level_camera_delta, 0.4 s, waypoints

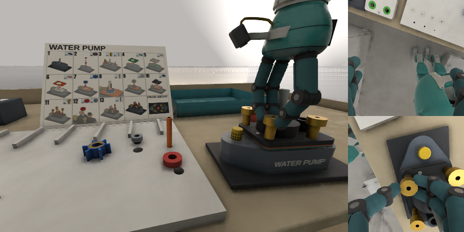R 162 75 224, 0 100 0, 6 0 100, 17, tips 0 -15 144, 12 18 146, -12 18 146. L -355 -211 -18, 0 100 0, 88 0 48, 126, tips 0 75 145, 12 -74 147, -12 -74 147. Base. Head -29 18. Camera 186, 0 31 95, 100 0 0

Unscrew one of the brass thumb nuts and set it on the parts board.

R501496500499413500485t500514494i500489496m500489496 L500500500 B500500500 E501499
